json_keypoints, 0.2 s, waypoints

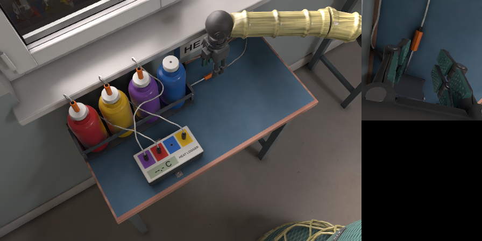R 856 -191 102, 0 0 -100, -98 18 0, 49. Base. Camera 449 388 1195, 28 -29 -92, -71 -70 0
{"arm": {"points": [855.7, -190.7, 221.6, 889.7, -197.0, 101.7, 822.2, -184.5, 101.5]}, "base": [0.0, 0.0, 0.000]}

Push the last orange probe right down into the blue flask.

{"arm": {"points": [860.1, -197.9, 200.2, 885.1, -203.4, 80.3, 835.6, -192.4, 80.2]}}
